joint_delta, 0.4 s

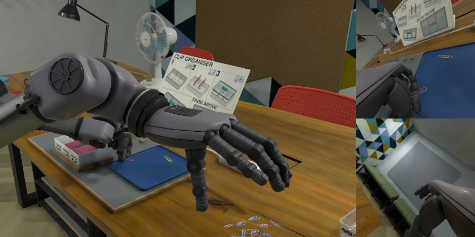R joints 25 0 95 150 55 -160, 692 -244 336, 47 -31 -82, 79 -27 55, 96, tips 15 -12 123, 26 105 124, 5 106 125, -16 106 122, -40 102 103. L joints 4 -1 73 -38 -80 97, 415 373 44, 0 0 -100, -1 -100 0, 0, tips 15 -35 109, 21 -54 110, 5 -45 63, -12 -42 56, -28 -39 51. Torso joints 566. Base. Camera 636 -648 589, -5 93 -37, 100 5 0

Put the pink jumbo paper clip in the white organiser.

L384542663516531372501t501492497i499507496m500500500r500500501l500500500 B500500500
